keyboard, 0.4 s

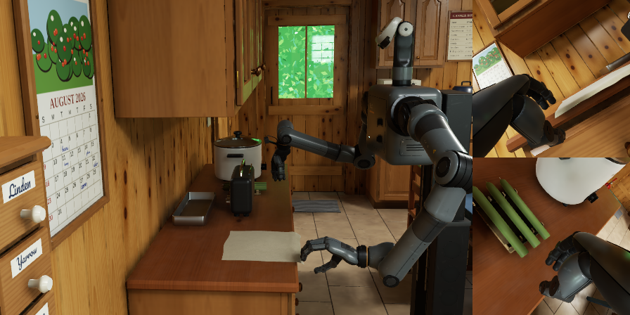R 180 537 2156, 6 94 -34, -21 34 92, 30, tips 17 23 124, 26 70 125, 6 70 124, -15 70 121. L 216 610 1401, -77 61 21, 61 79 -5, 48, tips 17 -15 124, 26 -79 125, 6 -79 125, -15 -79 121. Base. Camera 1519, 0 20 98, 100 2 0

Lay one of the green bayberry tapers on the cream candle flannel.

R> a59 f2 w46 k2 e8 l1
